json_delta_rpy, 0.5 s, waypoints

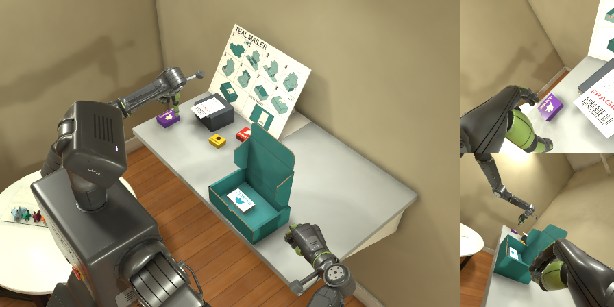R 451 -205 937, 18 60 -78, 22 75 62, 0, tips 15 41 124, 23 50 125, 6 49 125, -10 41 60, -22 40 55. L 543 517 915, -1 0 -100, -17 -98 0, 76, tips 15 -1 125, 24 -92 125, 7 -92 126, -10 -40 66, -21 -39 60. Base. Camera -168 -710 2047, 45 55 -70, 77 -64 -1

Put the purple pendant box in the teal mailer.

{"right": {"position": {"x": 0.2, "y": -0.1, "z": -0.1}, "thumb": {"thumb_x": 0.0, "thumb_y": 3.4, "thumb_z": -1.3}, "index": {"index_x": -0.5, "index_y": -1.7, "index_z": -0.6}, "middle": {"middle_x": -0.1, "middle_y": -1.2, "middle_z": -1.0}, "ring": {"ring_x": -0.1, "ring_y": 0.1, "ring_z": -0.2}, "little": {"little_x": 0.3, "little_y": 0.0, "little_z": 0.2}}, "left": {"position": {"x": 14.9, "y": 57.0, "z": -19.1}, "rotation": {"roll": 0.2, "pitch": -0.3, "yaw": 13.3}, "grip": 0.78, "thumb": {"thumb_x": 0.1, "thumb_y": 0.1, "thumb_z": 0.0}, "index": {"index_x": 0.0, "index_y": -0.1, "index_z": 0.0}, "middle": {"middle_x": 0.0, "middle_y": -0.2, "middle_z": 0.0}, "ring": {"ring_x": -0.1, "ring_y": 0.1, "ring_z": 0.0}, "little": {"little_x": 0.2, "little_y": 0.0, "little_z": 0.0}}, "base": {"forward": 0.0, "left": 0.1, "turn_left": 0.0}}
